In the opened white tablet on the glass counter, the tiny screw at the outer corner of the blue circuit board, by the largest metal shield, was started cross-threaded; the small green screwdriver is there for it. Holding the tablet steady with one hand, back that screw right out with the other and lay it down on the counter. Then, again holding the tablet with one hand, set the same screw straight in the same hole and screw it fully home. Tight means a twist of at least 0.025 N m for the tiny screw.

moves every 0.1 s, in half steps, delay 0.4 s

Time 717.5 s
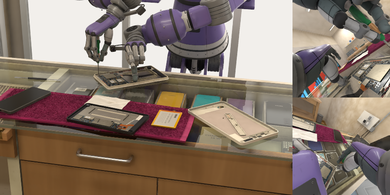C523 R464620607493599491417489446001t515538625i524554625m506555625r489543556e441578685 L493625587510564424505576565045t513493622i515410624m507456574r490460566e560588645

Rt500503499i500499499m500499499 Lt500505501
Rt500499500i500501500m500501500 Lt500506500
Rt500499500i500501500
Rt500498500i500502500m500502500 Lt500507499
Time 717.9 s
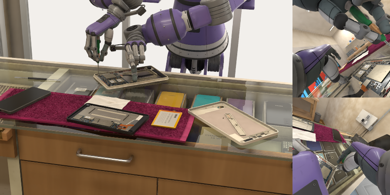C523 R464620607492599491416489447001t515538625i524554625m506555625r489543556e441578684 L493625587510564424505576565044t514493623i515410624m507456574r490460566e560588645

Rt500498500i500503500m500502500 Lt499508499
Rt500495500i500505500m500505500r500500501
Rt500497500i500505500r500499505 Lt499508499
Rr501497506 Lt500508499
Ri500501500r501498507 Lt500509499
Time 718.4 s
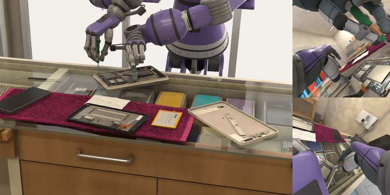C523 R464620607492599491416489447006t515536625i524556625m506557626r489543556e441577684 L493625587510564424505576565045t514493624i515410624m507456574r490460566e560588645

R500504500500494500500r501499505 Lt500509499
R500504500500462500500r500500504
R498504500502424500500 Lt501508499
R496504502502404500500e449500585
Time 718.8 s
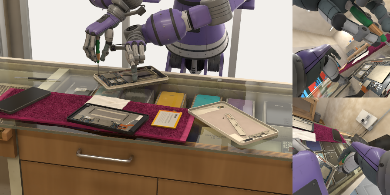C523 R464620607492599491416489447014t515533625i524561625m506561626r490541561e441577684 L493625587510564424505576565046t514494623i515410624m507456574r490460566e560588645

R496504502500398500500 Lt500507499
R498504500500402498500
R496504500500404498500 Lt500505499
R494504498500410498500 Lt500504499
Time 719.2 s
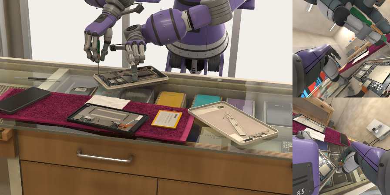C523 R464620607495599490439489421014t515533625i524561625m506561626r490540566e437578690 L493625587510564424505576565046t514495623i515410624m507456574r490460566e560588645

R494504498498414498500 Lt499503499
R496504496498418498500 Lt499502499
R498504496498414498500 Lt499501499
R500504496500410498500 Lt498501499
